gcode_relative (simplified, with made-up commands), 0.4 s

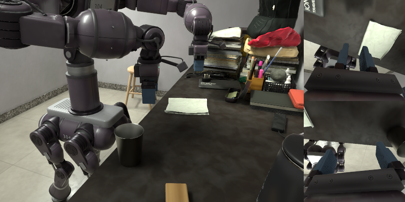R 565 -330 896, 1 1 -100, 29 -96 -1, 94. L 644 43 892, 1 0 -100, 30 -95 0, 28. Camera 823 -959 1172, -34 85 -41, 93 37 0

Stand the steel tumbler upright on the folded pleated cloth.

T1 G91 G1 X-6.3 Y-90.2 Z5.8 A-0.3 B-0.2 C0.1 S94.0
T2 G91 G1 X-29.9 Y80.7 Z24.9
